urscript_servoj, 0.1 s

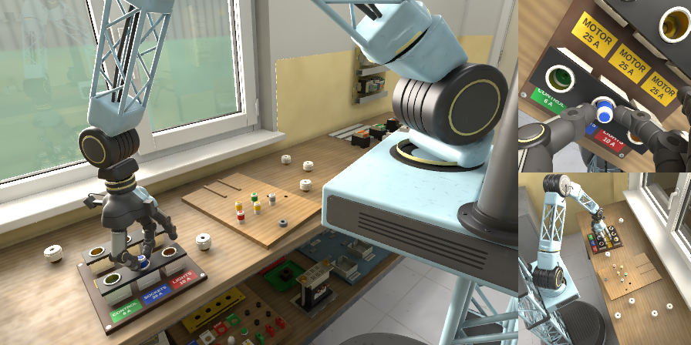R joints -50 45 -16 109 23 30 85, 553 390 81, -1 0 -100, 41 -91 0, 19, tips 0 -23 176, 30 95 176, 0 20 178, -30 96 176. Torso joints 551. Camera -50 644 544, 60 -69 -41, -77 -64 -5
servoj([-0.8803, 0.7773, -0.2723, 1.8945, 0.3962, 0.5262, 1.4867])
rq_move(222)
set_thumb([0.000, -0.023, 0.176])
set_index([0.030, 0.095, 0.176])
set_middle([0.000, 0.020, 0.178])
set_ring([-0.030, 0.096, 0.176])
set_torso([0.551])

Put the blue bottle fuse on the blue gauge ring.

servoj([-0.8834, 0.7696, -0.2760, 1.8955, 0.3937, 0.5330, 1.4889])
rq_move(212)
set_thumb([0.000, -0.028, 0.176])
set_index([0.030, 0.100, 0.174])
set_middle([0.000, 0.025, 0.178])
set_ring([-0.030, 0.101, 0.173])
